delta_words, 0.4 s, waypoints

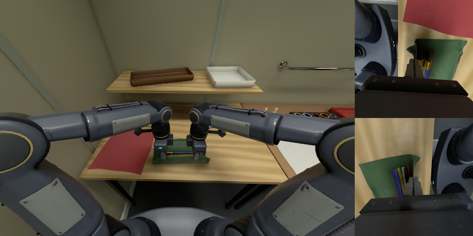R 82 484 278, 0 99 -17, 0 -17 -99, 2. L -62 480 278, 0 98 -18, 0 18 98, 2. Base. Head 0 42. Camera 550, 0 67 74, 100 0 0

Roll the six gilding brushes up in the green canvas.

R down 3 away 18 tipnear 4 open 2 L down 5 away 20 tipnear 5 open 2 B500500500 E500500
